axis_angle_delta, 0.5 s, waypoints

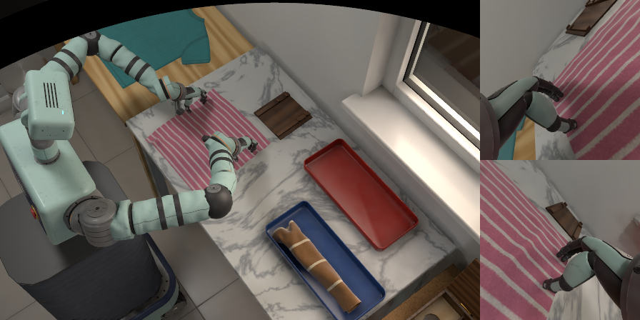R 601 -113 18, 2 0 -100, 100 10 2, 49, tips 12 8 105, 18 70 105, 3 70 105. L 577 155 16, 2 1 -100, -99 -10 -2, 49, tips 13 -9 104, 18 -70 105, 4 -70 105. Base. Camera 78 -982 1694, 26 44 -86, 83 -56 -4

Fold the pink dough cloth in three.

right position: -0.1 -0.1 -0.7; rotation: 0.16 -0.99 0.02 0.3; gripper: 5.0; thumb: 0.0 0.0 0.0; index: 0.0 0.0 0.0; middle: 0.0 0.0 0.0
left position: -0.1 -0.1 -0.6; rotation: 0.09 -0.96 -0.28 0.3; gripper: 5.0; thumb: 0.0 0.0 0.0; index: 0.0 0.0 0.0; middle: 0.0 0.0 0.0
base: 0.0 0.0 0.0
